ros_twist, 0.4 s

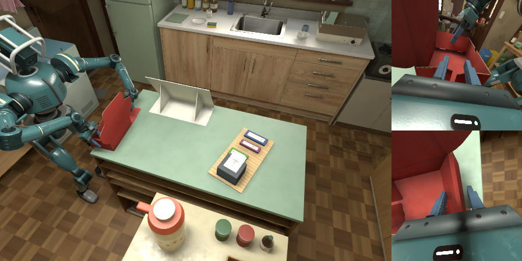R 426 -65 916, 40 14 -90, 14 -99 -9, 47. L 405 139 935, 0 -99 -14, -100 0 -1, 37. Base. Camera 1269 -648 1945, -25 62 -74, 93 37 -1

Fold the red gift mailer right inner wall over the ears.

right_twist: {linear: {x: 0.008, y: -0.011, z: -0.057}, angular: {x: -0.30, y: -0.07, z: -0.14}}
right_gripper: {position: 0.040}
left_twist: {linear: {x: 0.000, y: 0.000, z: 0.000}, angular: {x: 0.00, y: 0.00, z: 0.00}}
left_gripper: {position: 0.037}
cmd_vel: {linear: {x: 0.000, y: 0.000}, angular: {z: 0.000}}
